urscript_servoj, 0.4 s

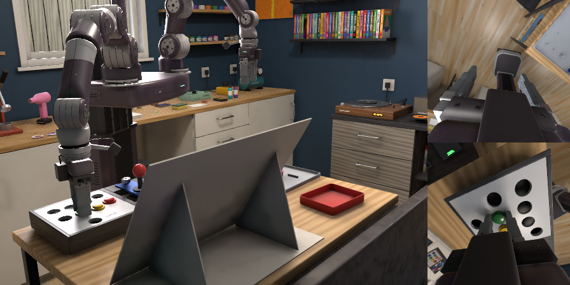R joints 68 56 28 55 0 41 56, 247 -653 880, 0 0 -100, -83 56 0, 32. L joints 0 11 12 119 0 37 0, 380 190 1087, 0 0 -100, 0 -100 0, 94. Torso joints 794. Base. Camera 886 -1358 1263, -38 89 -25, 92 39 -3
servoj([1.1885, 0.9849, 0.4873, 0.9526, 0.0005, 0.7119, 0.9728]) # right
rq_move(169) # right
servoj([0.0070, 0.1981, 0.2148, 2.0757, -0.0009, 0.6538, -0.0063]) # left
rq_move(0) # left
set_torso([0.794])
set_base([0.000, 0.000, 0.0000])

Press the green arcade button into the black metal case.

servoj([1.1876, 1.0170, 0.4810, 0.9315, 0.0009, 0.7091, 0.9736]) # right
rq_move(255) # right
servoj([0.0015, 0.1993, 0.2140, 2.0737, -0.0032, 0.6558, 0.0009]) # left
